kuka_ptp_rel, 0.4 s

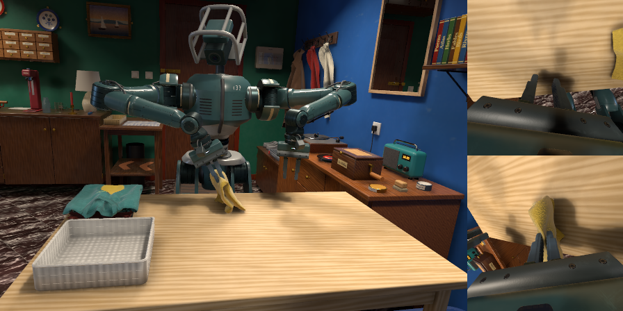R joints 92 38 -105 114 -83 51 -114, 391 -31 908, -3 46 -89, 8 -88 -46, 8. L joints 108 57 -119 124 -89 73 -136, 369 231 908, -1 0 -100, -34 -94 0, 29. Torso joints 382. Base. Camera 1381 -162 1229, -96 17 -23, 16 99 5

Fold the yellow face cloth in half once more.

R: PTP_REL {A1 -5.68, A2 7.35, A3 -0.55, A4 -1.25, A5 4.70, A6 -6.03, A7 -13.78}
R: GRIP(4.2)
